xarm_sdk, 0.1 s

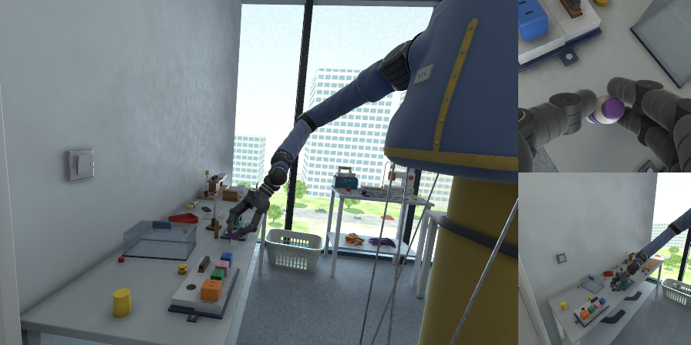R 629 -306 104, 60 18 -78, 57 -78 25, 12, tips 0 -18 176, 15 11 175, -15 22 178. Base. Camera 700 582 464, -16 -98 -15, -99 15 7
arm.set_servo_cartesian([629.3, -306.3, 103.6, 162.0, -34.8, 46.8])
arm.set_gripper_position(68)
arm.move_thumb(0.0, -18.1, 175.9)
arm.move_index(15.2, 11.4, 175.1)
arm.move_middle(-15.2, 22.0, 178.2)
base.move(0.0, 0.0, 0.0)

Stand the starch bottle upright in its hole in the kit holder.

arm.set_servo_cartesian([630.3, -305.0, 106.2, 162.3, -35.9, 46.1])
arm.set_gripper_position(0)
arm.move_thumb(0.0, -9.0, 172.8)
arm.move_index(15.2, 10.3, 175.1)
arm.move_middle(-15.2, 8.0, 174.2)
base.move(0.0, -0.1, 0.0)
